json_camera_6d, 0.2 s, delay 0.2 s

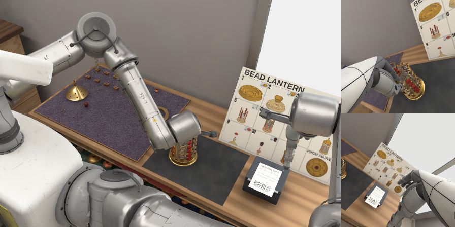R 308 87 837, -2 75 66, 50 -57 65, 104, tips 9 -10 133, 25 112 135, 6 113 135, -11 113 131. L 43 93 1117, -3 67 74, 6 74 -67, 0, tips 17 -43 133, 17 -59 135, 7 -49 68, -11 -47 60. Base. Camera 939, 2 -75 -67
{"right": {"position": [0.308, 0.087, 0.837], "rotation": [-0.864, -0.345, 0.367, 0.503, -0.566, 0.653], "gripper": 0.104, "thumb": [0.009, -0.010, 0.133], "index": [0.025, 0.112, 0.135], "middle": [0.006, 0.113, 0.135], "ring": [-0.011, 0.113, 0.131]}, "left": {"position": [0.043, 0.093, 1.117], "rotation": [0.998, -0.025, 0.061, 0.059, 0.740, -0.670], "gripper": 0.000, "thumb": [0.017, -0.043, 0.133], "index": [0.017, -0.059, 0.135], "middle": [0.007, -0.049, 0.068], "ring": [-0.011, -0.047, 0.060]}, "base": [0.000, 0.000, 0.000]}

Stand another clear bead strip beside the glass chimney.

{"right": {"position": [0.308, 0.087, 0.837], "rotation": [-0.864, -0.345, 0.367, 0.503, -0.566, 0.653], "gripper": 0.104, "thumb": [0.009, -0.010, 0.133], "index": [0.025, 0.112, 0.135], "middle": [0.007, 0.113, 0.135], "ring": [-0.011, 0.113, 0.131]}, "left": {"position": [0.042, 0.096, 1.120], "rotation": [0.998, -0.024, 0.061, 0.059, 0.740, -0.670], "gripper": 0.000, "thumb": [0.028, -0.066, 0.124], "index": [0.022, -0.035, 0.124], "middle": [0.007, -0.048, 0.068], "ring": [-0.011, -0.047, 0.060]}, "base": [0.000, 0.000, 0.000]}
